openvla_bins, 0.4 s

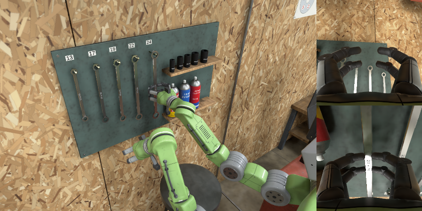R -20 -87 1115, -53 -45 72, -85 30 -44, 12, tips 18 -16 130, 18 12 130, -18 12 130, -18 -16 130. L -96 193 924, -45 30 84, -78 33 -53, 33, tips 19 24 131, 18 -25 130, -18 -24 130, -18 24 130. Camera 1885, -1 -84 -54

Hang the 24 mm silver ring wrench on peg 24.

120 126 142 128 128 128 0 128 128 128 128 128 128 128 128 128 128 128 128 128 128 128 128 128 128 67 128 128 128 128 128 128 128 128 128 128 128 128
